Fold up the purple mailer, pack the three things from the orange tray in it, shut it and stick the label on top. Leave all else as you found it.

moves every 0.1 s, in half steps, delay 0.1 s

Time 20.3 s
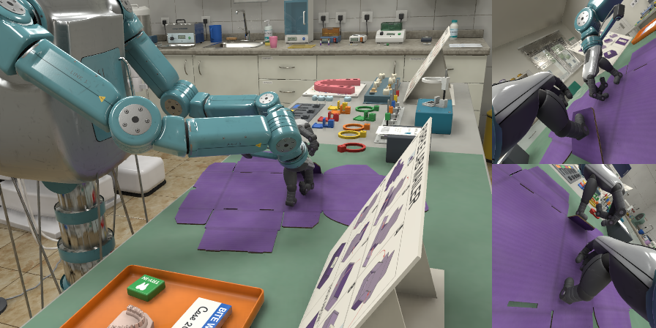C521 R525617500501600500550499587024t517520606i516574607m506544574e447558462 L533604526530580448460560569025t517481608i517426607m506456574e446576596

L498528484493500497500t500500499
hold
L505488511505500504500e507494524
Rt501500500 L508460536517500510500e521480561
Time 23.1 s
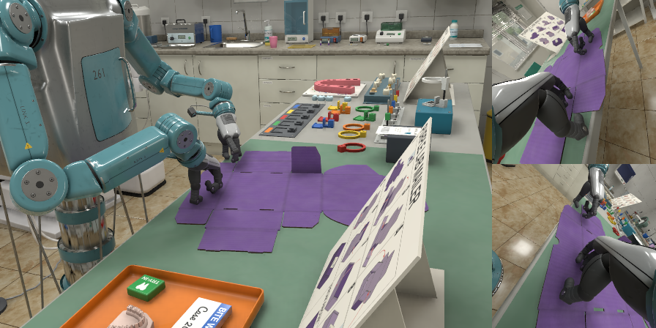C521 R471617508501600500550500586024t516520606i517573606m506544574e405580442 L483615564505599487463514592024t516480606i517426607m506456574e421566642

L499512488
L499504488
L499502488499500498500
Ri499501502 L499500488493500497500
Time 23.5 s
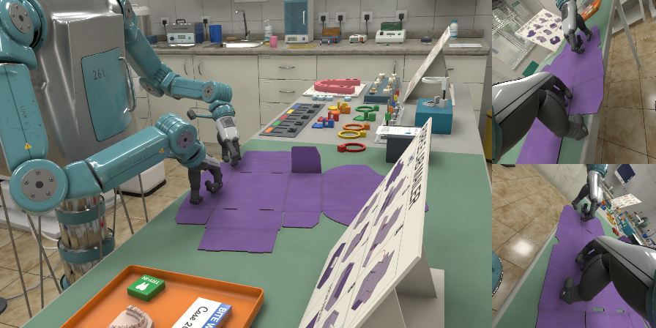C521 R471617508501600500550499586024t517520606i517574607m506544574e405580442 L482617563505599489463512592024t516481606i517426607m506456574e422567640

L499498491484500494500
L498496494474502491500e471498511
Ri499502503 L498492497467502489500t502498499
L498490497464500487500t503497499
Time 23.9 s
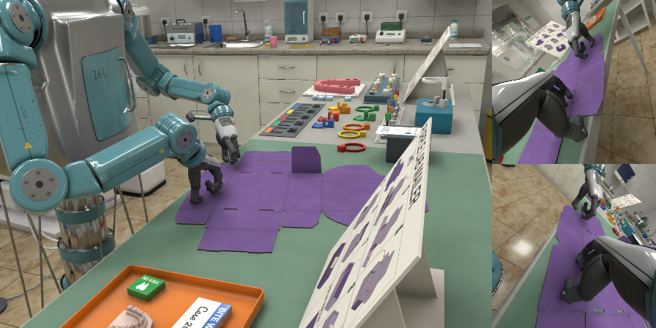C521 R471617508501600500550499586023t516520606i517573607m506544574e405580442 L482616562510597476465525590026t515482607i517426607m506456574e419567641

Rt500501501 L499490498464498487500
Ri499504503 L499490498467498489500
L499488496476498490500t503496498
L499482491483498493500
